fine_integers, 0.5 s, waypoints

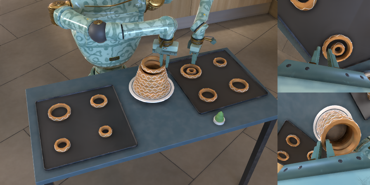R 455 168 189, 0 0 -100, -51 -86 0, 15. L 308 418 50, 0 0 -100, 77 -64 0, 24. Base. Camera 1516 -326 1084, -69 24 -68, 32 95 0
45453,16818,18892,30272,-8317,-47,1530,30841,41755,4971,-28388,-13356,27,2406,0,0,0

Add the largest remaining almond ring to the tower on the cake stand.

45376,16569,17902,30352,-8339,-46,946,31044,41541,2551,-28413,-13372,-11,2406,0,0,0
